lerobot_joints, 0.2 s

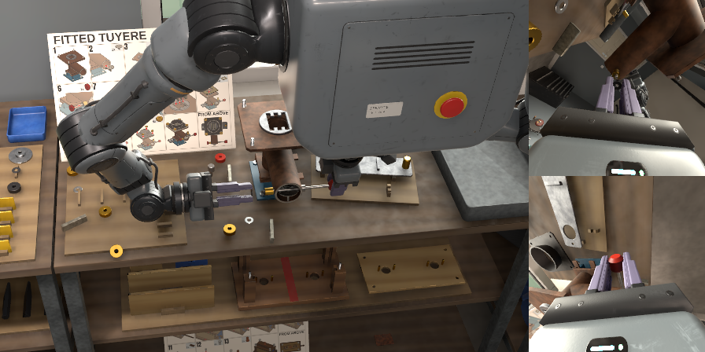R joints 13 26 -71 110 -34 -83 17, 262 -29 919, 29 -1 -96, -96 0 -29, 24. L joints 15 42 -66 61 -49 66 -70, 263 165 918, -1 -100 0, 58 0 82, 16. Torso joints 634. Base. Camera -872 362 2075, 71 -15 -69, -17 -99 4
{"right_j1.pos": 12.8, "right_j2.pos": 25.6, "right_j3.pos": -71.3, "right_j4.pos": 109.6, "right_j5.pos": -33.6, "right_j6.pos": -83.3, "right_j7.pos": 16.6, "right_grip.pos": 26, "left_j1.pos": 15.2, "left_j2.pos": 42.3, "left_j3.pos": -66.2, "left_j4.pos": 61.1, "left_j5.pos": -49.1, "left_j6.pos": 66.2, "left_j7.pos": -69.7, "left_grip.pos": 17, "t1.pos": 633.6, "forward.pos": 0.0, "left.pos": 0.0, "turn_left.pos": 0.0}

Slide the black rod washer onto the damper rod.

{"right_j1.pos": 12.9, "right_j2.pos": 25.6, "right_j3.pos": -71.4, "right_j4.pos": 109.7, "right_j5.pos": -33.6, "right_j6.pos": -82.8, "right_j7.pos": 16.7, "right_grip.pos": 1, "left_j1.pos": 15.6, "left_j2.pos": 41.3, "left_j3.pos": -66.5, "left_j4.pos": 60.6, "left_j5.pos": -48.9, "left_j6.pos": 65.7, "left_j7.pos": -69.5, "left_grip.pos": 0, "t1.pos": 633.6, "forward.pos": 0.0, "left.pos": 0.2, "turn_left.pos": 0.0}
